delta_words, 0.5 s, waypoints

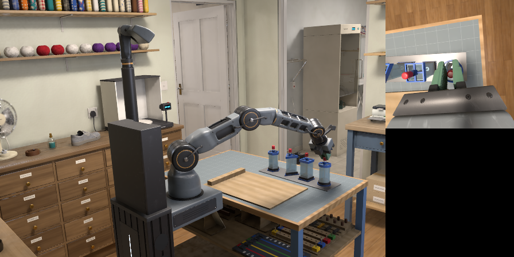R 606 544 1686, 42 82 40, 70 -1 -71, 15. Base. Camera 695, -1 22 98, 100 6 0

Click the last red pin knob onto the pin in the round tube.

R left 2 up 6 ccw 1 tipleft 1 close 15 B500500500
